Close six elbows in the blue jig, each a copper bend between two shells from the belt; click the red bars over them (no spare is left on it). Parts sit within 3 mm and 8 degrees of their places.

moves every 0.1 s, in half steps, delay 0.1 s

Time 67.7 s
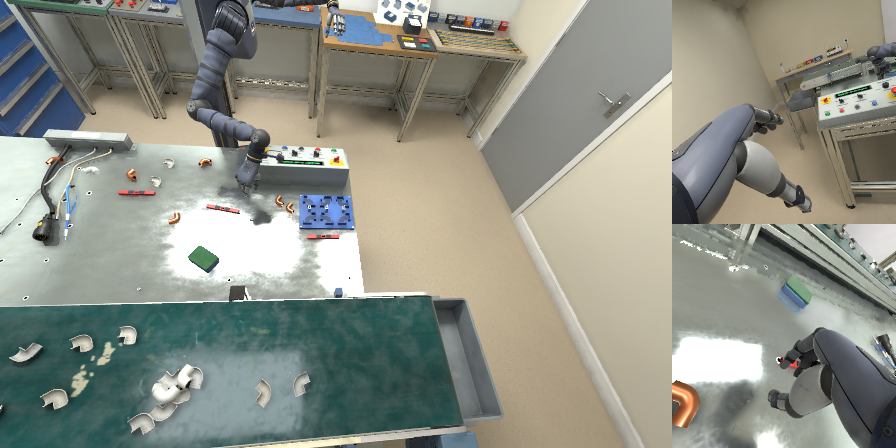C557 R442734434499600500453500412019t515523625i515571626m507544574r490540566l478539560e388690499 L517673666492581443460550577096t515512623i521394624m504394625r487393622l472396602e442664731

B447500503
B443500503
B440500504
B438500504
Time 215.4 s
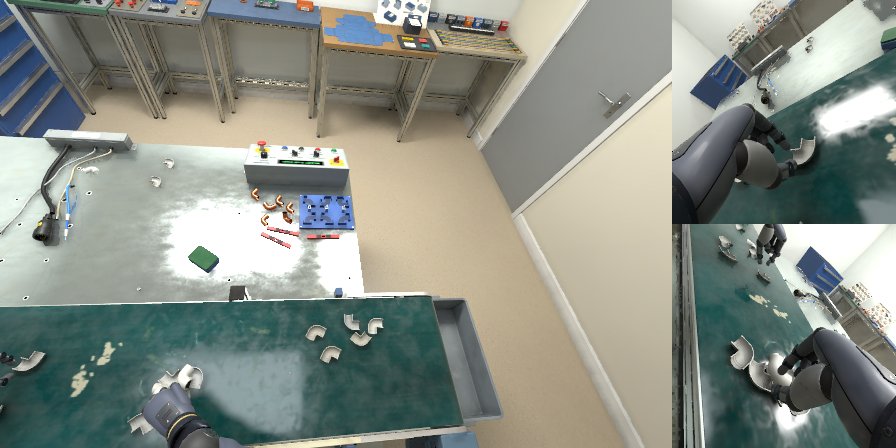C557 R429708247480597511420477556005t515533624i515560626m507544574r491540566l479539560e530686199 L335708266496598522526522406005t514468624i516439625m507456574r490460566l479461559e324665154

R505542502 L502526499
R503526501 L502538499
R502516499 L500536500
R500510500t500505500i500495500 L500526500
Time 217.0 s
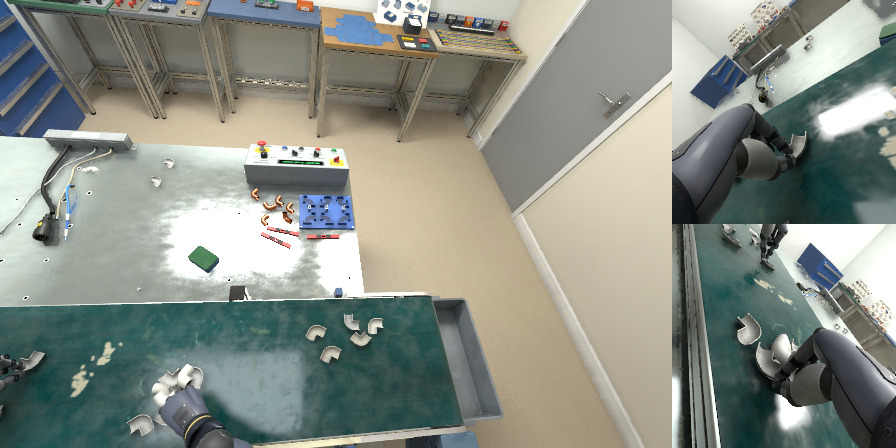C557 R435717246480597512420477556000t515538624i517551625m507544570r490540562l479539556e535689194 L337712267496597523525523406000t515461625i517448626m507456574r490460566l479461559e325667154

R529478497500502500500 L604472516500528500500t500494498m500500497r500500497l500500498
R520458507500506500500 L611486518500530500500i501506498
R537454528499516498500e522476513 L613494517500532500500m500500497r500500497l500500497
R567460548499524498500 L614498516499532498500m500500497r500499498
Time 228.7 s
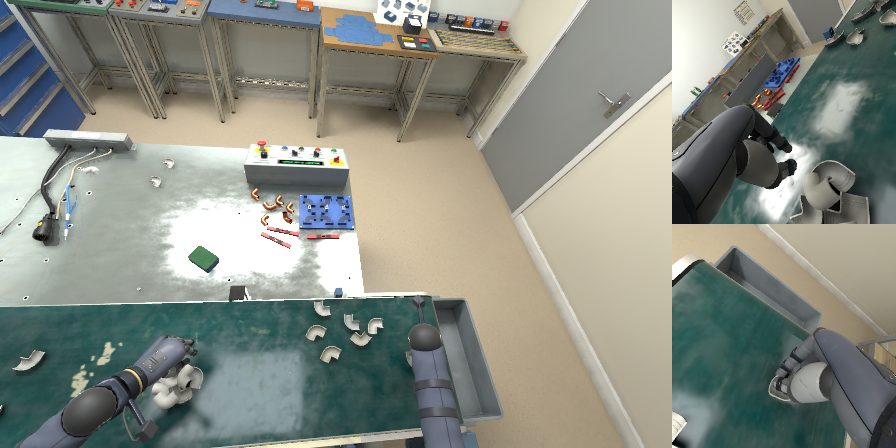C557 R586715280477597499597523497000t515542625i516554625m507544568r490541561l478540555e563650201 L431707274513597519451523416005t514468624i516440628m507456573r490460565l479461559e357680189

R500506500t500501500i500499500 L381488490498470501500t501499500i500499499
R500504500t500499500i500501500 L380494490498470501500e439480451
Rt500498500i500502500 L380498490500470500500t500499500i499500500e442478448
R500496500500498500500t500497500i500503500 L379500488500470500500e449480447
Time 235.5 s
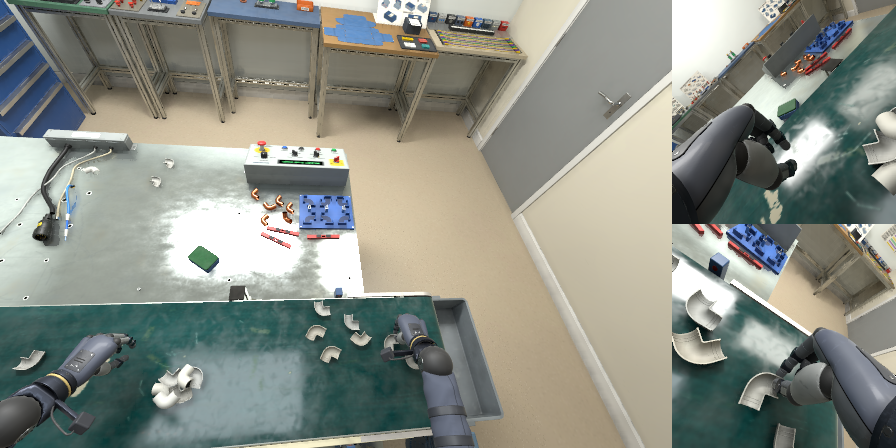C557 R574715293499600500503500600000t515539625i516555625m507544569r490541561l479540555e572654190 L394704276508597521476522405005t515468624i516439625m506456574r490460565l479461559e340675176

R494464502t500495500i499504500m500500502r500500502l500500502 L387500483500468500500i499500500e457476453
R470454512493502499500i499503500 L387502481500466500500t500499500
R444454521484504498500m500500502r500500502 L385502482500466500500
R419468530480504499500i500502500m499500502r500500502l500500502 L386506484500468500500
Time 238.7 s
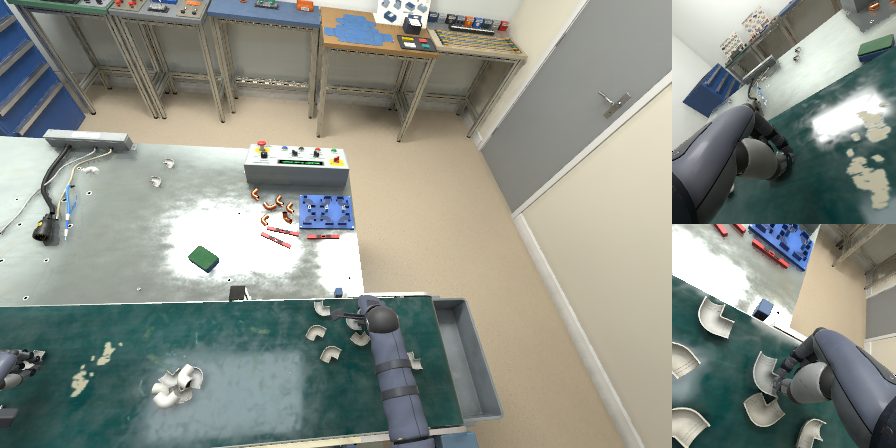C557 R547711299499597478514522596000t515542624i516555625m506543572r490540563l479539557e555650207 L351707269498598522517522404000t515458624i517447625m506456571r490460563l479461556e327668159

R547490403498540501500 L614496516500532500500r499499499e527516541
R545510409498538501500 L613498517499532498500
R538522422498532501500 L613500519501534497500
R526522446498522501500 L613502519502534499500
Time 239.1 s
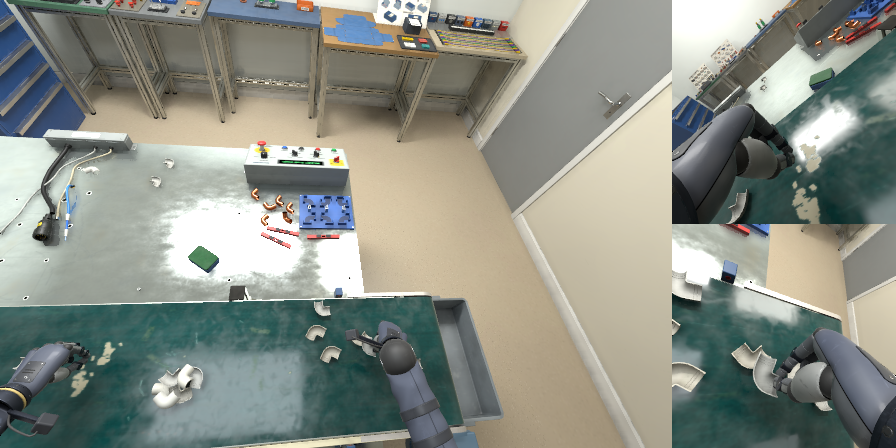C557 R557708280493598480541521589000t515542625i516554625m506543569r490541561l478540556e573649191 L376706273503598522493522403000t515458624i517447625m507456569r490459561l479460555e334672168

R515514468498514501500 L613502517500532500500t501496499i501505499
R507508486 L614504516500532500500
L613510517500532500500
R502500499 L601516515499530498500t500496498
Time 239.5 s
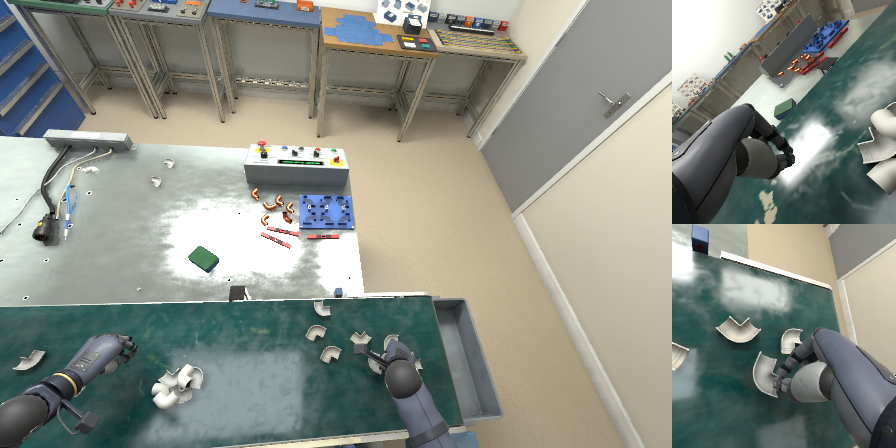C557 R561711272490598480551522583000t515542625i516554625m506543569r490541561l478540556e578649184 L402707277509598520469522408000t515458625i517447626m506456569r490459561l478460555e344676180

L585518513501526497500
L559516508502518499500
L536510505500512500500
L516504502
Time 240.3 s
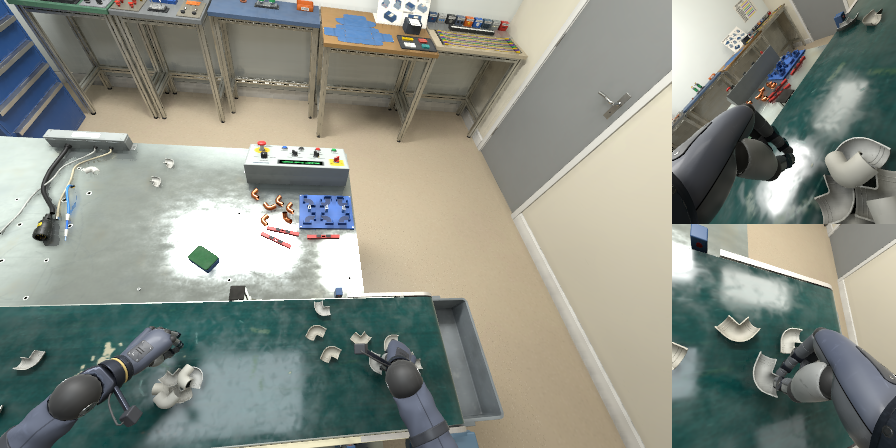C557 R561711272490597480551523583000t515542625i516554625m506543569r490541561l478540556e578649184 L423711280513598518450522416000t515459624i517447626m506456569r490459561l478460555e355679189

R500508500e501494502 L494488496500498500500
R500516500 L488474492498496501500t501496498
R500518500 L479448485496492501500i501503499e476478499
R497518499 L469422476497486503500e467466498
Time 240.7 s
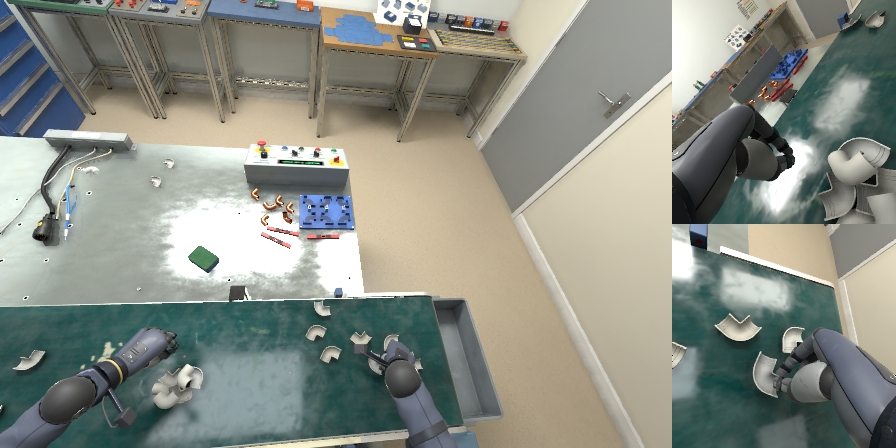C557 R561714272490597479551523583000t515542625i516554625m506543569r490541561l478540556e578648184 L422707278512598517451521415000t515460624i517448626m506456569r490459561l478460555e354678189

R499514498 L455404464495482504500
R499510498t501504499i500496499r500500499 L443398456493480503500
R499506498t500502500i500499500 L427422443491480504500
R500504500t500499500i500501500r500500501 L412458432491480504500
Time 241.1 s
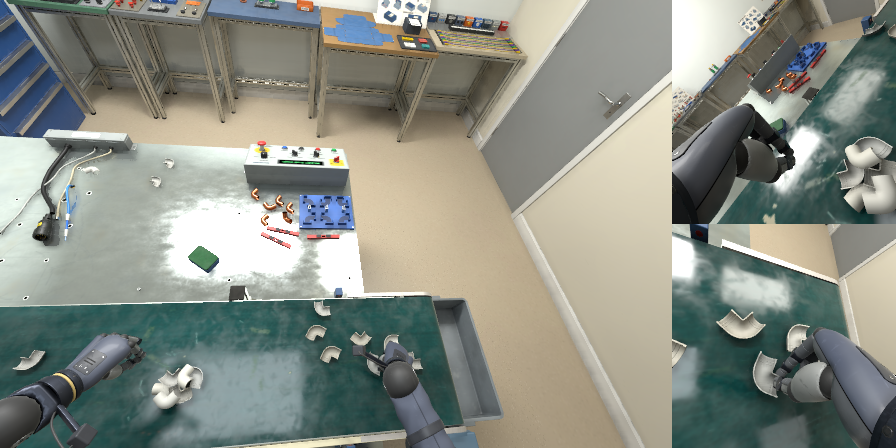C557 R561717272490597480551523583000t515542625i516555626m506543569r490541561l478540555e578649185 L411686270508599515464517408000t515461624i517450625m506456569r490459561l478460555e345670187

Rt500498500i500502500r500500501 L410492431493482503500i500501499
R497496499t500497500i500503500 L419512438493484503500t500495498i500500499
R496478500t500496500i500504500 L443516454494490502500t500496499
R489456500500502500500t500493500i499504500m500500502r500500502l500500502 L465512473496494501500m500500501r500500501l501500501
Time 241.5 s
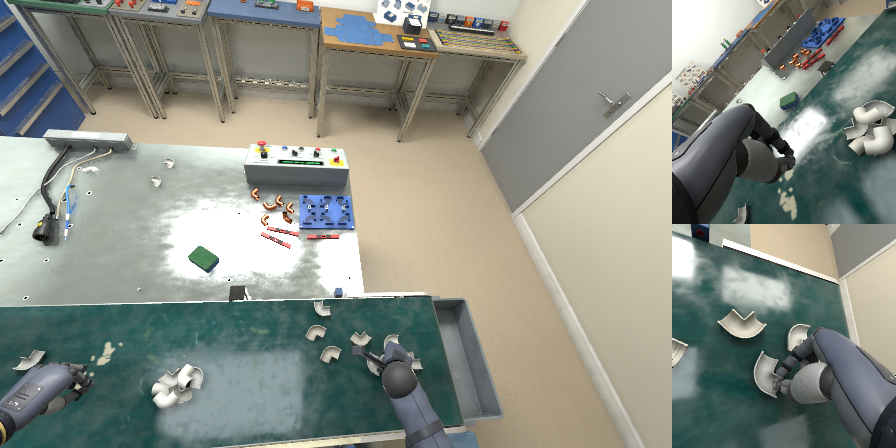C557 R560716271490597479551523583000t515539625i516557626m506543569r490541562l478540555e577650185 L392685256504599511476512404000t515461624i517450625m506456569r490459561l478460555e332664173

R455448501 L485506489
R416450499500502500500m500500502r500500502 Li500499500
R390466499m500500502r500500502l500500501 L498502501m500500501
R379480499500502500500m500500502l500500501 Lt500496498i500498500r500500501
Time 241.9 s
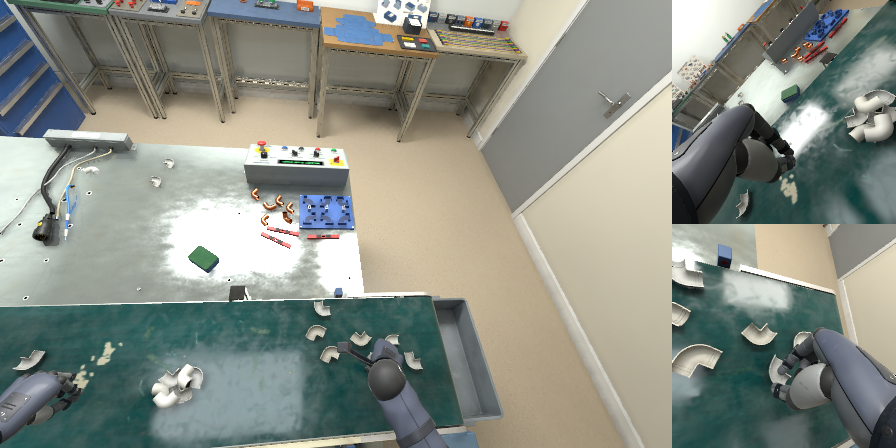C557 R547706271490597480552522582004t514533625i515560626m506543571r490541564l478540557e577647187 L389686253503599510477511403000t514461624i517450625m506456570r490459562l479460556e328663168

R374492499m500500502r500500502e457508550 Lm500500501l500501501
R376498498m500500502e450510553 Li500499500
R376500498500502500500l501499501e442512554 Lt500495499r500500499l500500499
R376500498 Lm500500499
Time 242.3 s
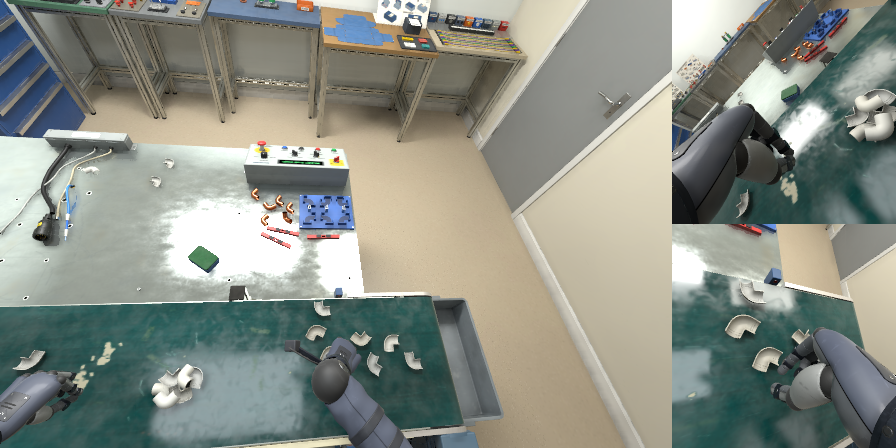C557 R520704271490598481553522582004t515533625i515561626m506543574r490540566l478540558e567650197 L389686253503599510477511403000t514462624i517450625m506456571r490459563l479461557e328663168

R376500498500502500500 Lm500500498r500500498
R376500498 Lt500496498
R376500498500502500500e414506550 Li500498500m500500499r500499500
R378500497 Li500499500m500500501r500500501
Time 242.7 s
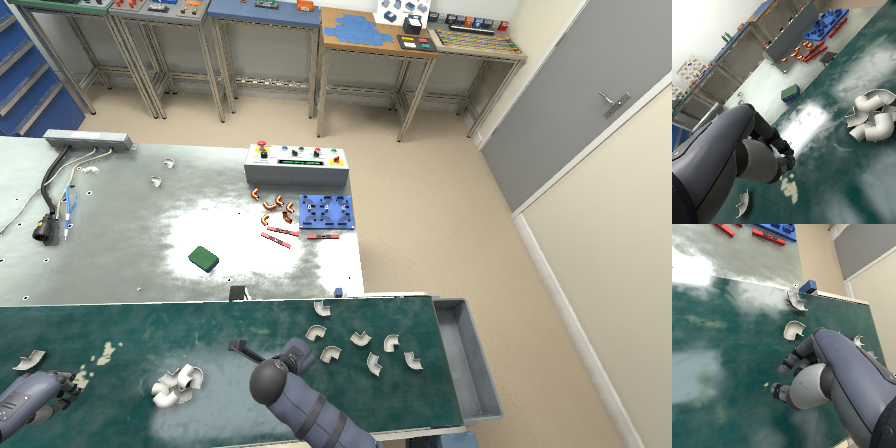C557 R492704270489598481555522581004t515533625i515561626m506543574r490540566l479539559e551653209 L389686253503599510477510403000t514461624i517450625m506456569r490459561l478460555e328663168

R376498498500502500500 Lt500495499m500500501r500499500
R376500498 Lm500500499r500500499
R376504498500502500500e392498526 Lm500500499
R378508497
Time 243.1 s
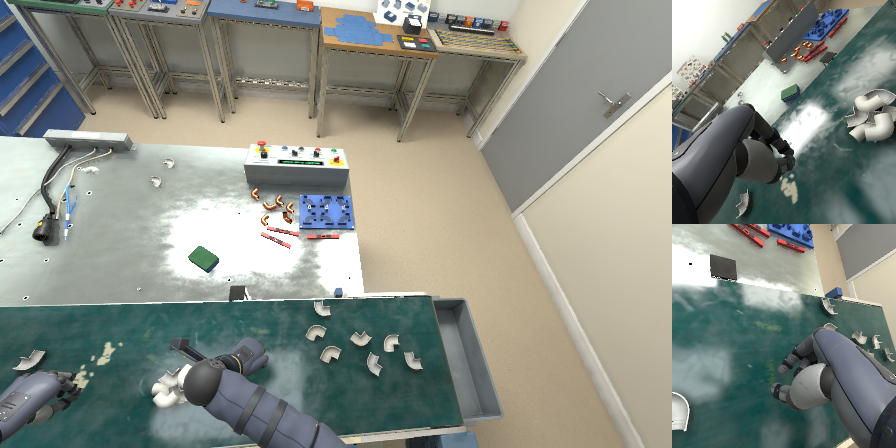C557 R465704270489598481556522580004t515533625i515561626m506543574r490540566l479539559e529654217 L389686253503599510477511403000t514461624i518450625m506456569r490459561l478460555e328663169

R392510498 Lt500496498
R406514497501502502500 Li500498500
R433512499
R461508499 Li501499500
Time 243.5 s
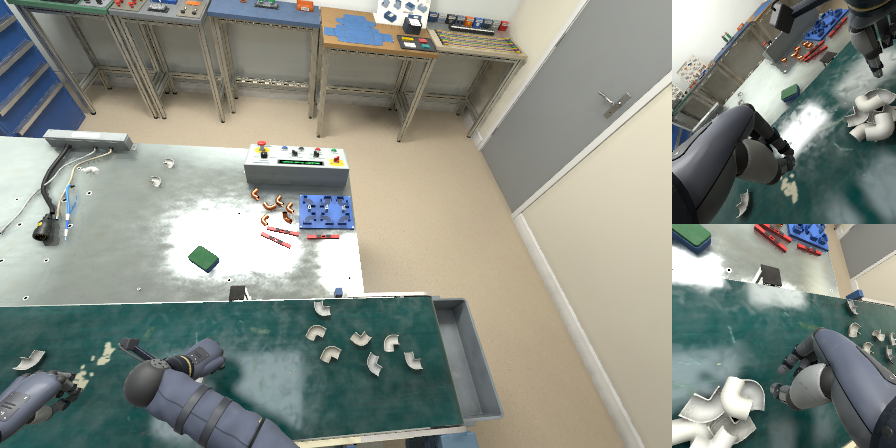C557 R442707269489597480557523579004t515533625i515561626m506543574r490540566l479539559e506654220 L389686253503599510477511403000t514461623i518450625m506456568r490459561l478460555e328663169

R483504500
R496502500
hold
hold
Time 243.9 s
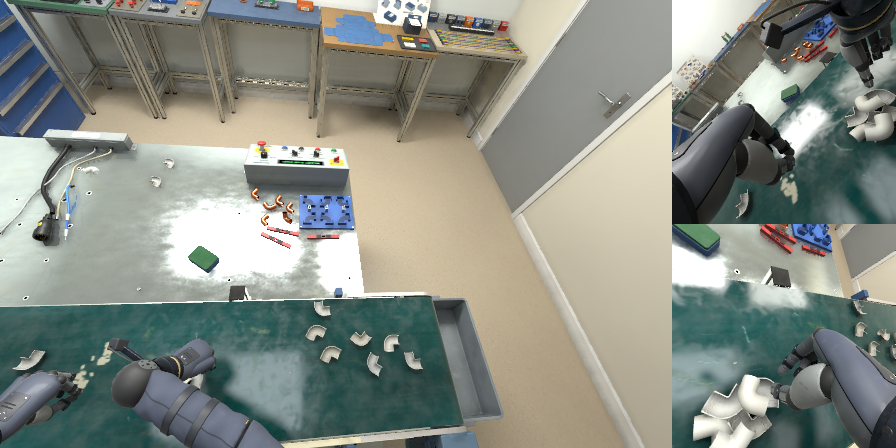C557 R438708269488597481557522579004t515533625i515561626m506543574r490540566l479539559e500655219 L389686253503599510477511403000t514461623i519451625m506456568r490459561l478460555e328663169

R500496496501492497500 L493486494498496501500
R496490491503482497500 L483474485498494501500
R493480483505466496500 L465470471496490501500
R491472473506452493500e531482507 L449476460494486500500
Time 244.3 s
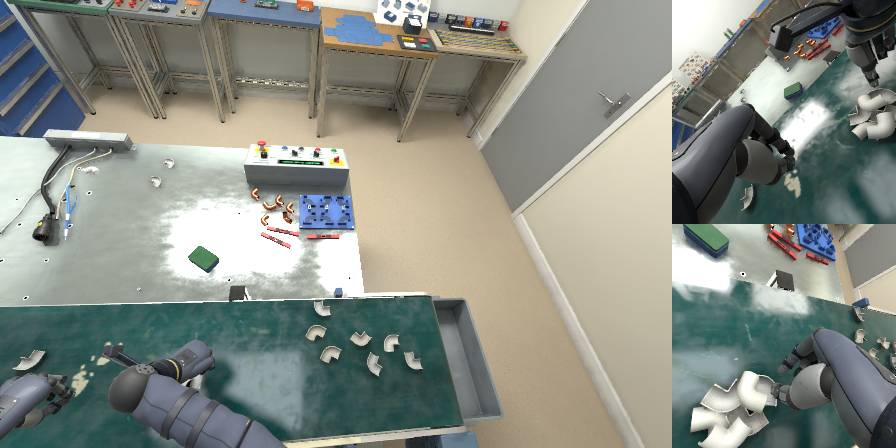C557 R438706268492598481549520585004t515533625i515561626m506543574r490540566l479539559e502654219 L386683251503600509480509402000t514461623i519451625m506456568r490459561l478460555e327661168

R490470465511440496500e546480507 L455494464496490500500
R490474459514432498500e560488504 L471510477498494501500
R495490455523432504500e570502498 L487512490498496501500
R498508453530436510500e578514490 Li500498500
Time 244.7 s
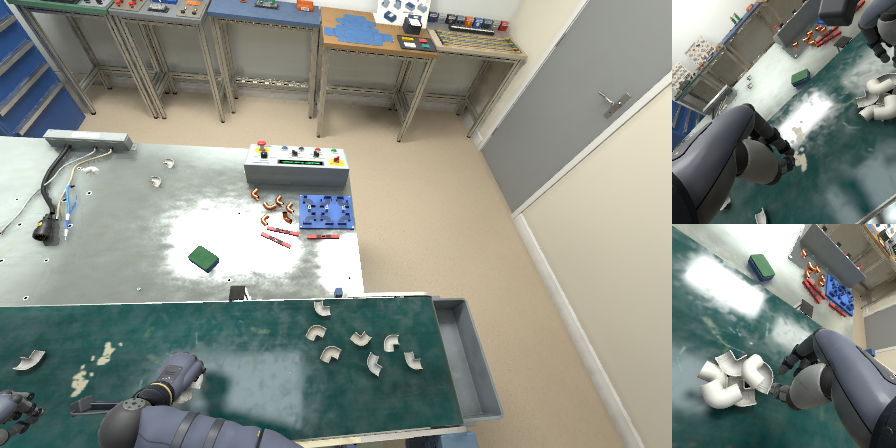C557 R436700260502600491505509599004t515533625i515561626m506543574r490540566l479539559e511651221 L378682244502600506487507401000t514461623i519451625m506456568r490459561l478460555e322655159

R502526458535446512500e575526483 Li500498500
R505534464535458512500e565528480
R502530473525472509500e546526481
R500520485516484507500
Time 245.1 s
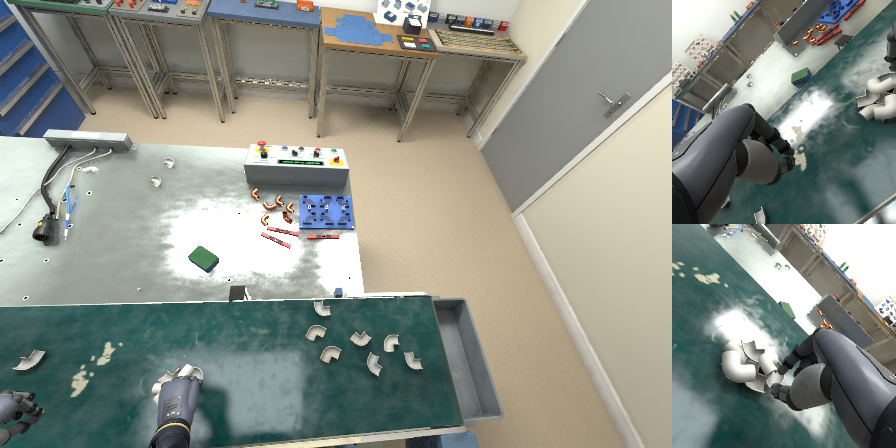C557 R436706252493599516468483593004t515533625i515561626m506543574r490540566l479539559e527656218 L378682244502600506488506401000t514461623i519450625m506456568r490459561l478460555e322655159

R500510494506492504500
R501504497501498502500
hold
hold
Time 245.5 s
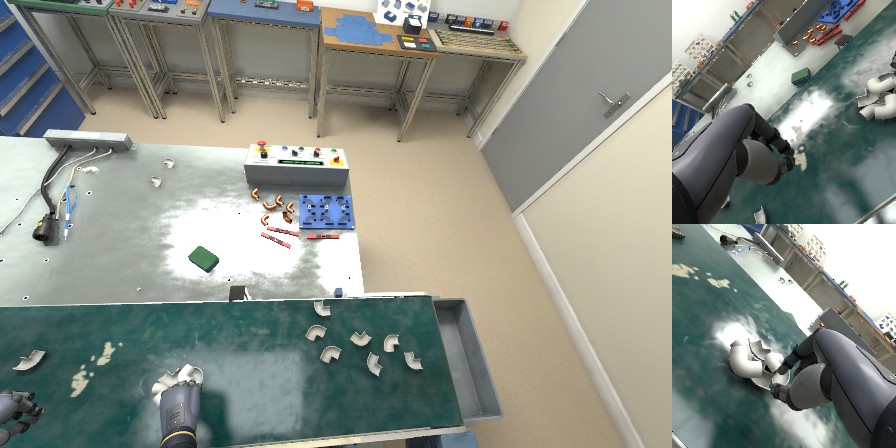C557 R436708251490597520464478590004t515533625i515561626m506543574r490540566l479539559e531658216 L378683245502600506488506401000t514461623i519450625m506456568r490459561l478460555e322655158

R505504507500490500500
R510510513500480500500
R510526509500484500500
R504538500
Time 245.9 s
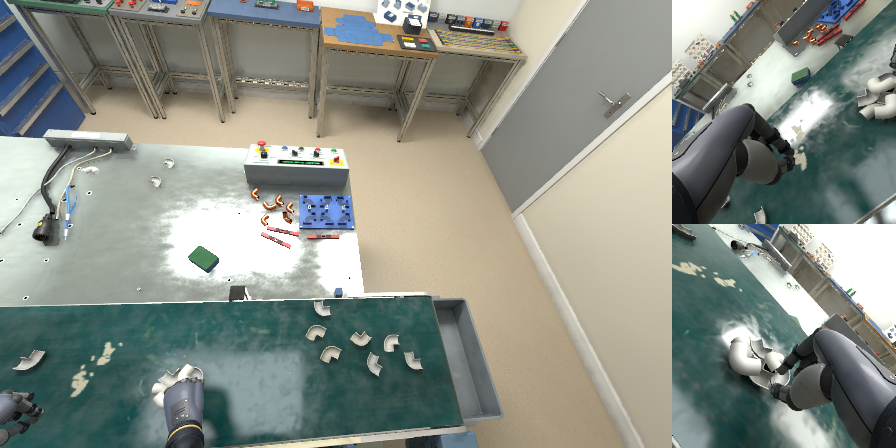C557 R437709253488597519456477587004t515533625i515561626m506543574r490540566l479539559e534658215 L378682244502600506488506401000t514461623i519450625m506456568r490459561l478460555e322655158

R500536500
R498524501
R500514500
R502510499t501506500i501495500e499498503
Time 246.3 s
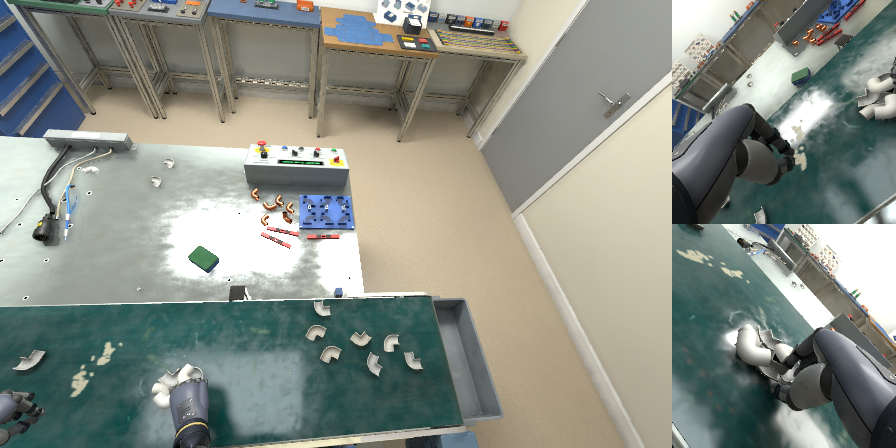C557 R437716253488597519454478586004t515533625i515561626m506543574r490540566l479539559e534662213 L378682244502600506488506401000t514461623i519450625m506456568r490459561l478460555e322655159

Rt501507500i501494500e499498503
R500506500t501507500i501494500 Li500498500
Rt500506499i501494499 Li500498500
Rt500505498r500500499 Li500498500
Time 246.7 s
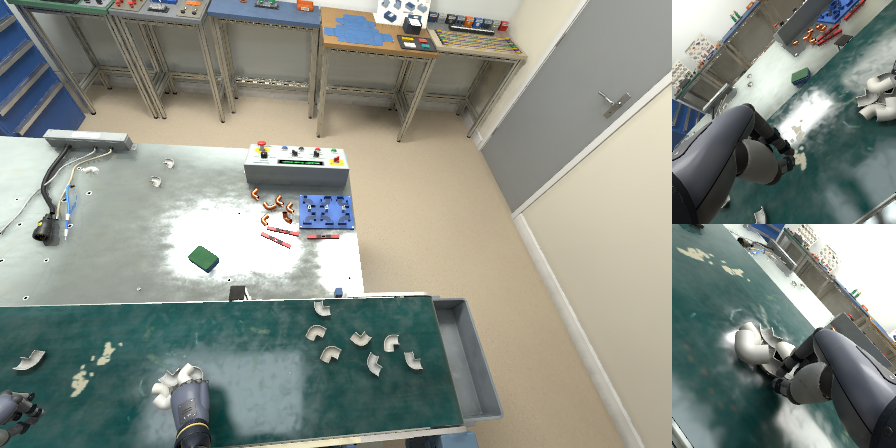C557 R437717253488597519454477586000t515540625i516555626m506543574r490540566l479539559e534662214 L378682244502600506488506401000t514461623i519450625m506456568r490459561l478460555e322655159

Rt500506498i500495498m500500497r500500497l500500498 Li500498500
Li500498500
R506502500m500500497r500500497l500500497 Li500498500
R513500499m500500497r500500497l500501498 Li500498500
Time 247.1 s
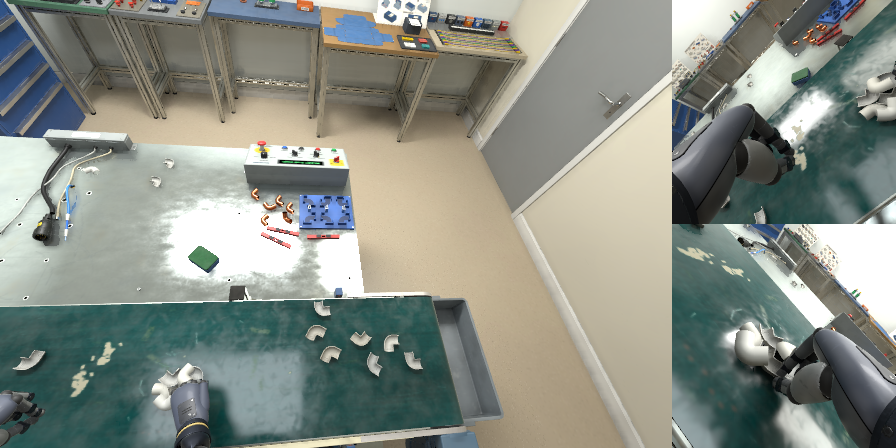C557 R437717253488597519454478586000t515541624i516554626m506543571r490540564l479539557e534662214 L378682244502600506488506401000t514461623i519450625m506456568r490459561l478460555e322655159

R521500498 Li500498500
R528500495 Li500498500
R536498494 Li500498500
R539494495 Li500498500
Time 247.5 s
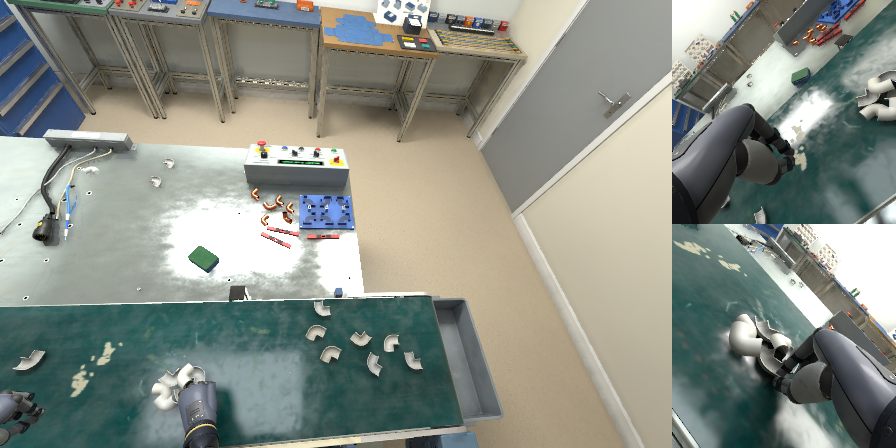C557 R442717252488597519455478586000t515541624i516554626m506543569r491540561l479540556e538661212 L378682244502600506488506401000t514461623i519450625m506456568r490459561l478460555e322655159

R528474495501504502500e527484493 Li500498500
R522452495505514502500e517480500 Li500498500
R541440494515534505500e520498490 Li500498500
R569442494525554509500e522518480 Li500498500
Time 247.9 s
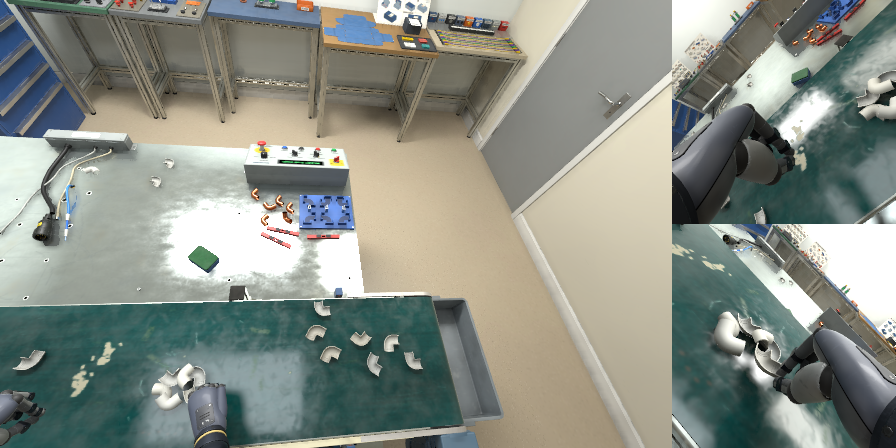C557 R449710251488596524462474589000t515541624i516554626m506543569r491540561l479540556e544659210 L378682245502600506488506401000t514461623i519450625m506456568r490459561l478460555e322655159

R586450493530564511500e521526478 Li500498500
R594458497531568513500e513530480 Li500498500
R596464502530568516500e507530480 Li500498500
R597470504530568516500e506528483 Li500498500
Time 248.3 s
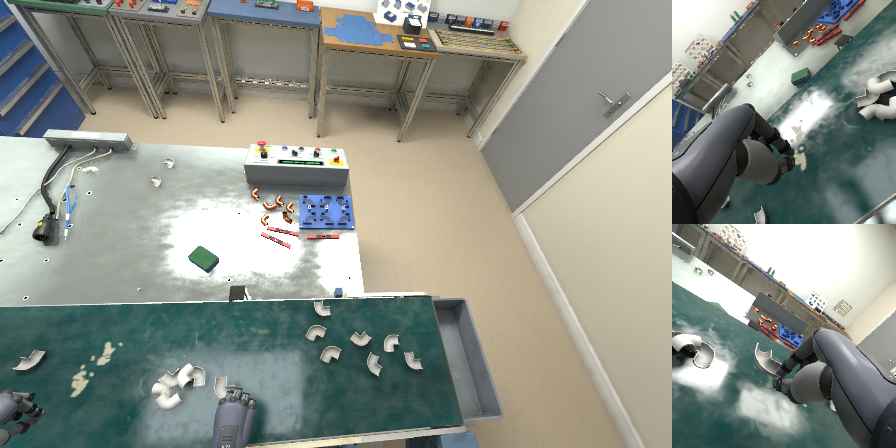C557 R469699251496588548510453587000t515541624i516554626m506543569r491540561l479540556e549663206 L378682244502600506488506401000t514461623i519450625m506456568r490459561l478460555e322655159

R602474506528566517500e508524482 Li500498500
R605476509528564517500e512534471 Li500498500
R603480515524558516500e510568444 Li500498500
R598484519519552516500e506586429 Li500498500
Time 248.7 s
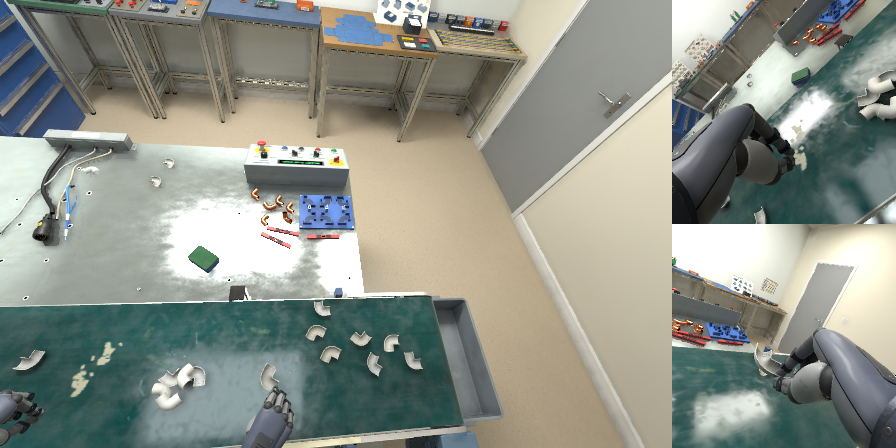C557 R492692254512576564554441560000t515541624i516554626m506543569r491540561l479540556e552670200 L378682244502600506488506401000t514461623i519450625m506456568r490459561l478460555e322655159

R604488527517548515500e504574429 Li500498500
R611492535515542516500e504556436 Li500498500
R616498546509534516500e510540444 Li500498500
R618504556501522513500e524510462 Li500498500
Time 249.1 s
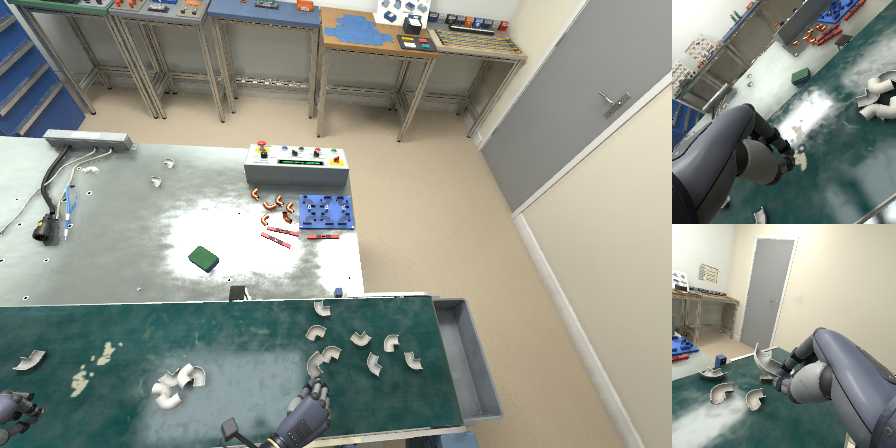C557 R515689261524572565577445532000t515541624i516554626m506543569r491540561l479540556e554685185 L378682244502600506488506401000t514461623i519450625m506456568r490459561l478460555e322655159

R615512566491508510500e539482480 Li500498500
R607518573483496507500e546466490 Li500498500
R599524581476484505500e544458497 Li500498500
R593530587468474502500e536454505 Lt500497499i500498500
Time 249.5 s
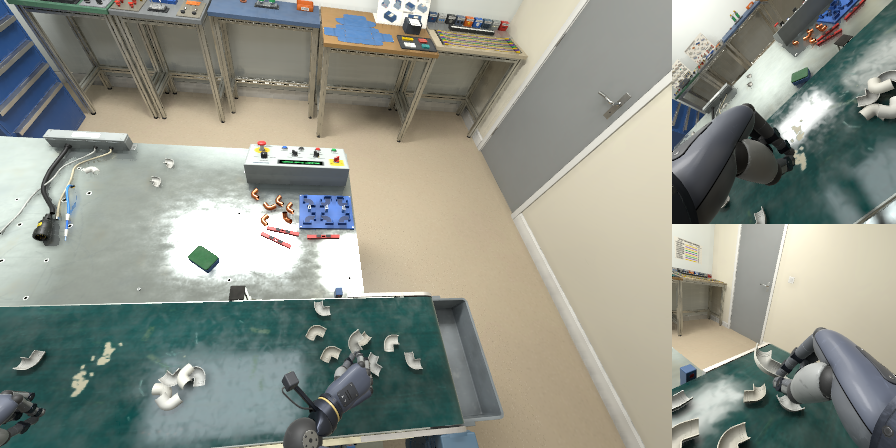C557 R539692276521579558582453534000t515541624i516554626m506543569r491540561l479540556e561683180 L378682244502600506488506401000t514461623i519450625m506456568r490459561l478460555e322655159

R587538592462466498500e525454518 Li500498500
R579546595459460495500e509456533
R570550588460460492500
R557552576465464493500
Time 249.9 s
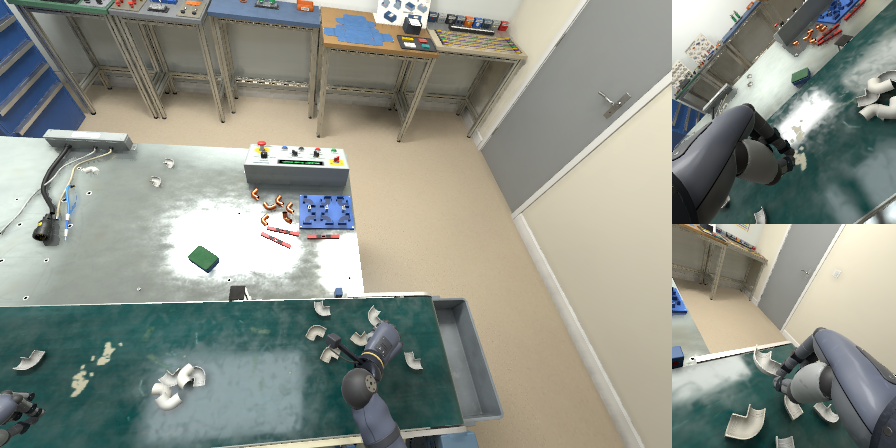C557 R557702295511593536568466565000t515541624i516554626m506543569r491540561l479540556e566673184 L378682244502600506488506401000t514462623i519450625m506456568r490459561l478460555e322655159

R541546559472470494500
R524530538483480494500
R513516521492488497500 Lt500496499
Rt502504499r499501499l500500499
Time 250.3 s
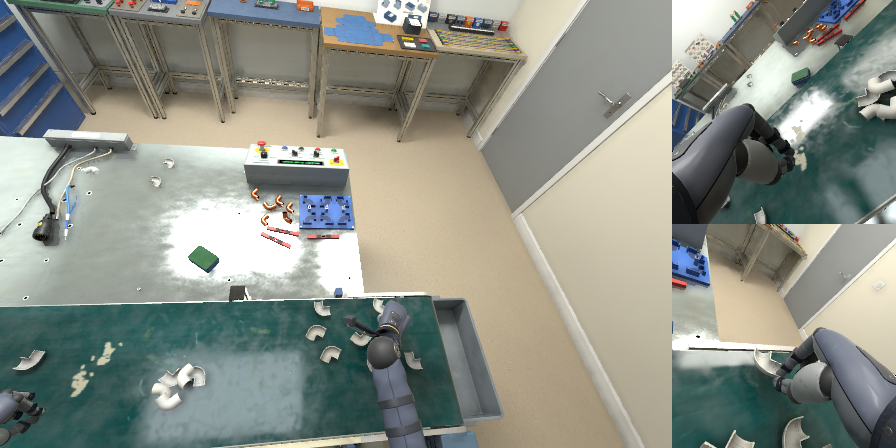C557 R565711306510597520552478582000t515541624i516554626m506543569r491540561l479540556e561668195 L378683245502600506488506401000t514462623i519450625m506456568r490459561l478460555e322655159

hold
hold
hold
R500510500
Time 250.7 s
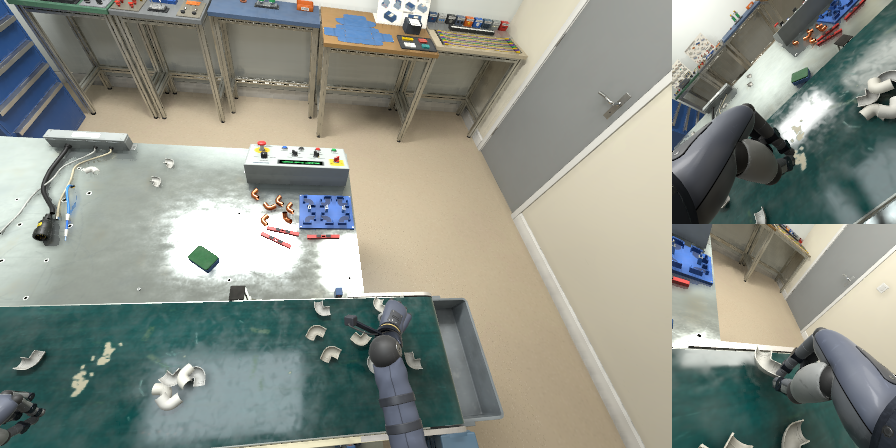C557 R565711306510597520551478583000t515541625i516554626m506543569r490541560l478540555e560667195 L378682244502600506488506401000t514461624i519450625m506456568r490459561l478460555e322655159

R500518500
R500522500
R500520500
R500516500
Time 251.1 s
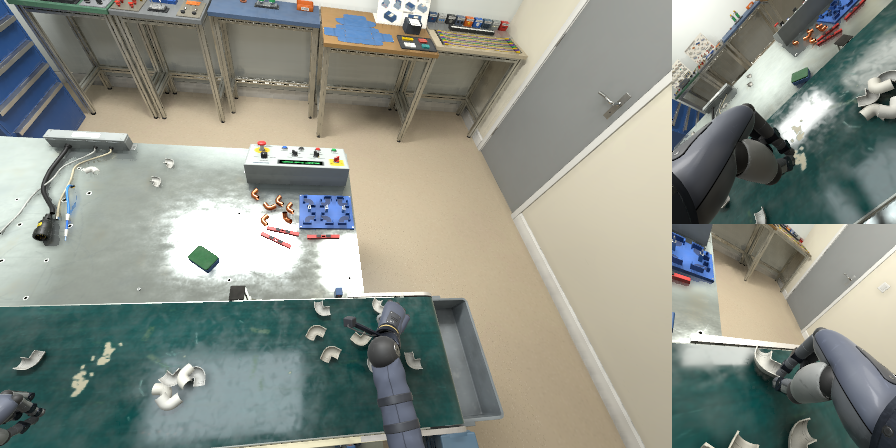C557 R565715306510597520551478583000t515541625i516554626m506543569r490541560l478540555e559669195 L378682244502600506488506401000t514461624i519450625m506456568r490459561l478460555e322655159

R500508500t501503499i501496499
R500504500t500501500i500499500
R500504500t500499500i500501500
Rt500498500i500502500
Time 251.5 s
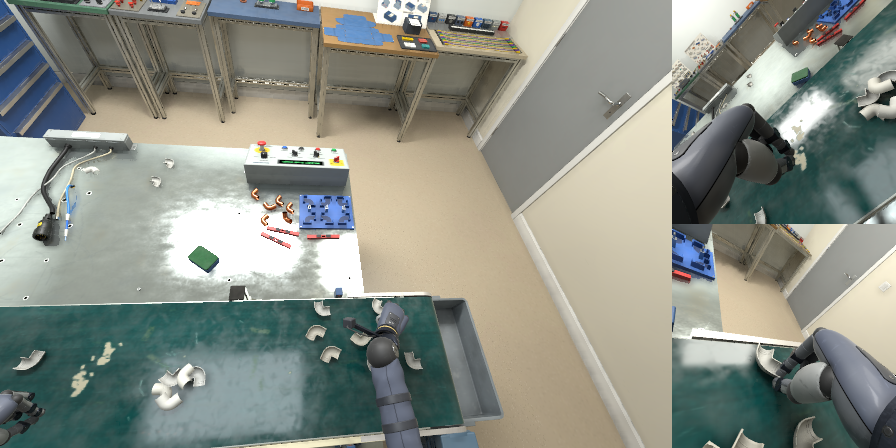C557 R565717306510597520551478583000t515540625i516555626m506543569r490541560l478540555e558669196 L378682244502600506488506401000t514461624i519450625m506456568r490459561l478460555e322655159

R500496500t500497500i499504500
R497476497t500496500i499505500
R487454494499496498500t500494500m500500502r500500502l500500502
R453446485499488498500m500499503r500499503
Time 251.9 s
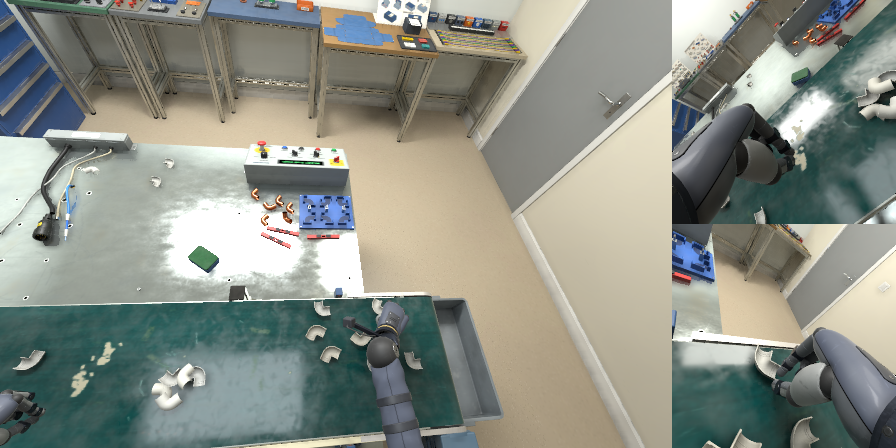C557 R565714306510597520551478583000t515536625i516559626m506543569r490541560l478540555e559669195 L378682245502600506488506401000t514461624i519450625m506456568r490459561l478460555e322655159

R416452473500480500500m500499503r500498503e523494482
R395468465498476501500i500501500m500500502r500499503l500500502e519498482
R387484461498476501500m500501502e509506485
R385496460498476501500
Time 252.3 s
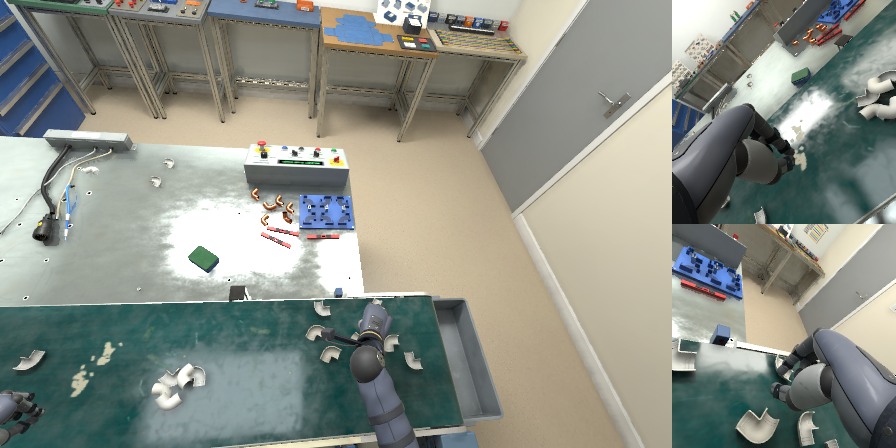C557 R546704300507597522538477590004t515533625i516560626m506543572r490540564l478540558e563668192 L378682244502600506488506401000t514461624i519450625m506456568r490459561l478460555e322655159

R383500461498476501500r500501501l501500501
R383500461498476501500m500500501
R385502460500476500500
R384502463500476500500l500499501e478514511
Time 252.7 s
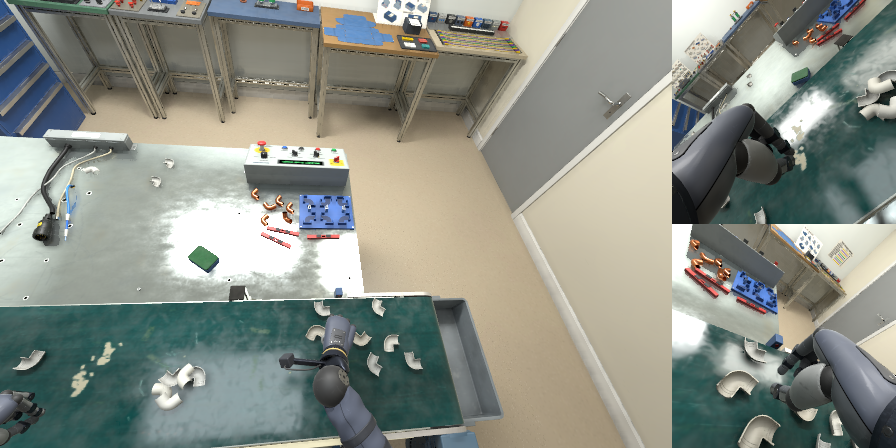C557 R520704291504597522521478595005t515533625i516561626m506543574r490540566l479540559e562671191 L378682244502600506488506401000t514461624i519450625m506456568r490459561l478460555e322655159

R386502462498476501500e474512515
R386500462498476501500e467516515
R386500462500476500500e462518518
R386500462500476500500l501500500e458516519
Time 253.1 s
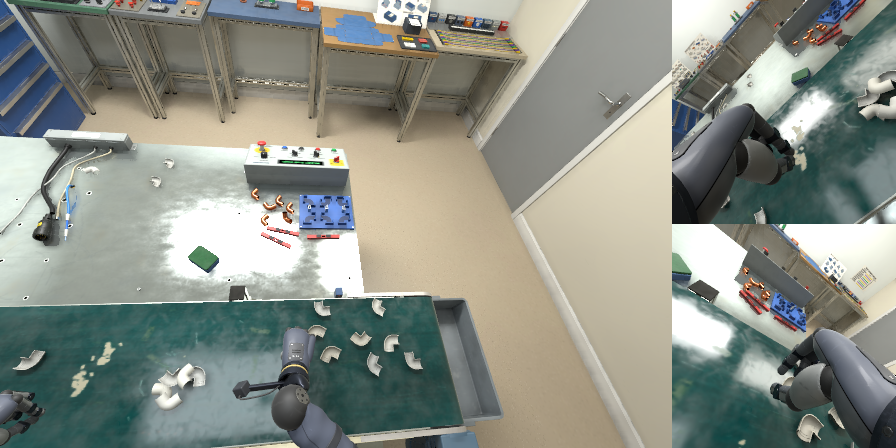C557 R494704282500598522503478597005t515533625i516561626m506543574r490540566l478539560e555675194 L378682245502600506488506401000t514461624i519450625m506456568r490459561l478460555e322655159

R384500463499476503500e453514521
R384500463499476503500e449514523 Li499499500
R386500462500476500500e444514522
R386500462500476500500e440512522 Li500499500
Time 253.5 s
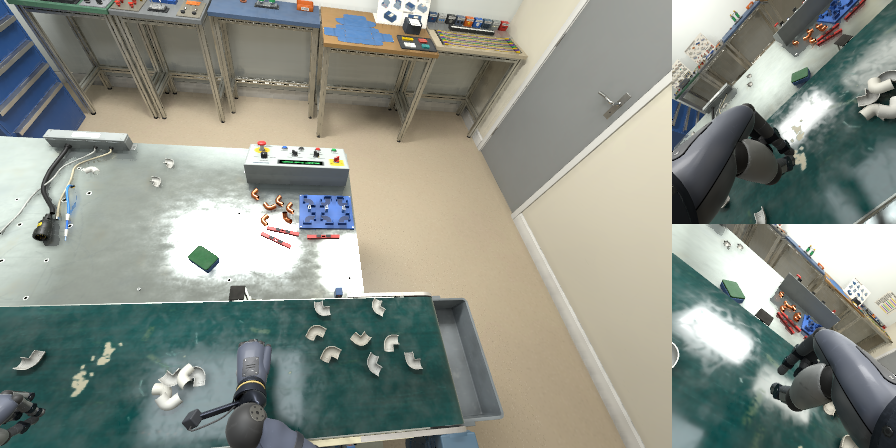C557 R468705274495598522485478596005t515533625i516561626m506543574r490540566l479539560e545679199 L378683244502600506488506401000t514461624i518450625m506456568r490459561l478460555e322655159

R386502462500476500500e437510521
R386506462500476500500e434510518
R388508463500478500500e433508516
R400510465500480500500 Li500498500
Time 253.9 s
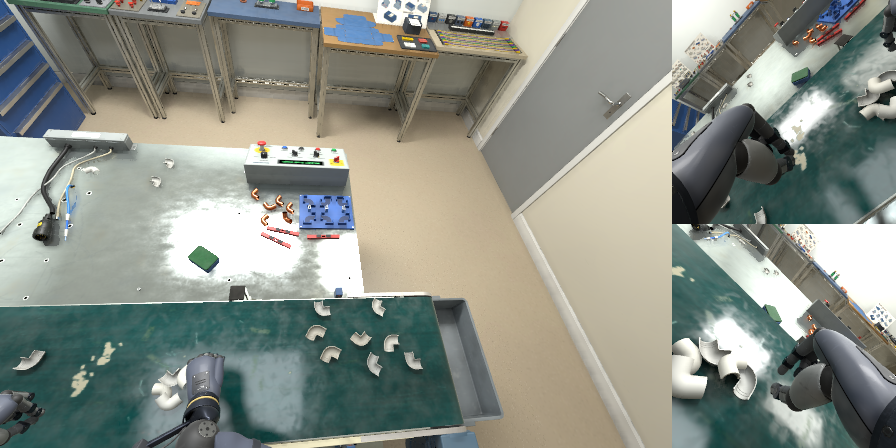C557 R443705265492598520468478592005t515533625i516561626m506543574r490540566l479539560e531681203 L378682244502600506488506401000t514462624i519451625m506456568r490459561l478460555e322655159

R415514472501482502500 Li500498500
R441514481501486502500 Li500498500
R464510486500492500500 Li500498500
Li500498500
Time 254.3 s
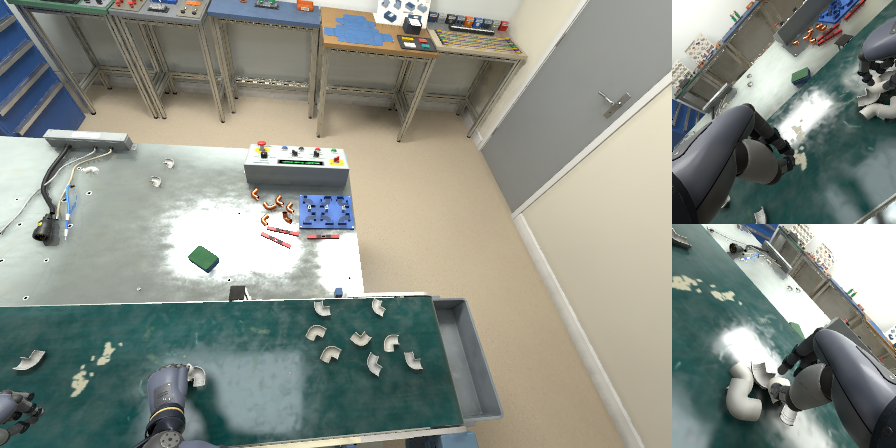C557 R426708260489598519457478588005t515533625i516561626m506543574r490540566l479539560e519683205 L378682244502600506488506401000t514462624i519451625m506456568r490459561l478460555e322655159

R497500499 Li500498500
Li500498500
Li500498500
R502502499 Li500498500
R507522501499498503500 Li500498500
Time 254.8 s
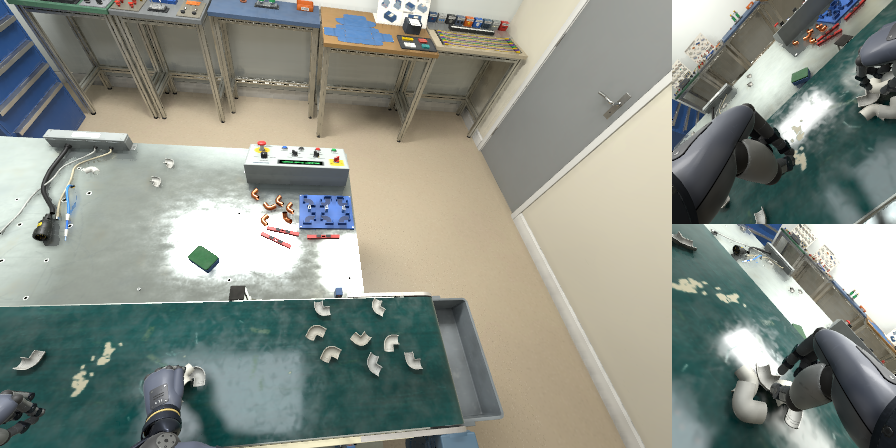C557 R425708259489597519457478587005t515533625i516561626m506543574r490540566l479539560e517683205 L378682244502600506488506401000t514462624i519450625m506456568r490459561l478460555e322655159

R510540504499496503500 Li500498500
R509538505 Li500498500
R503524501 Li500498500
R500514500 Li500498500
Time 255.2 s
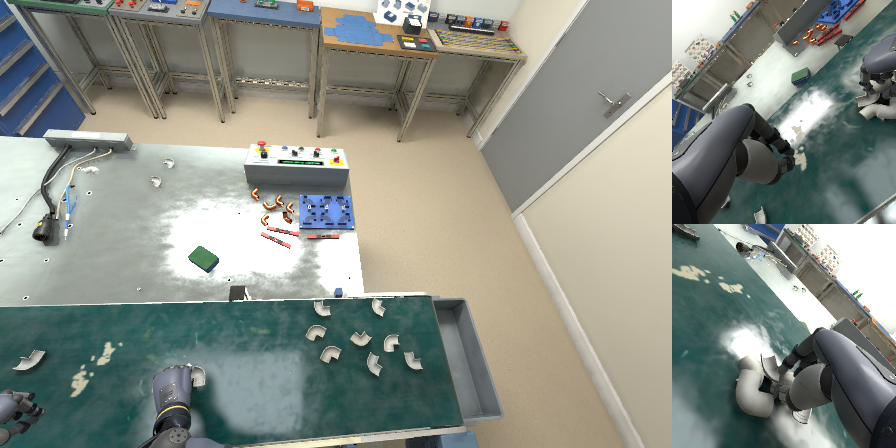C557 R426715260488597519455478587005t515533625i516561626m506543574r490540566l479539560e519685203 L378682245502600506488506401000t514461624i519451625m506456568r490459561l478460555e322655159

R500510500t500505500i501495500 Li500498500
R500506500t500506500 Li500498500
R502506499t500506500i500494500 Li500498500
Rt500506500i500494500 Li500498500
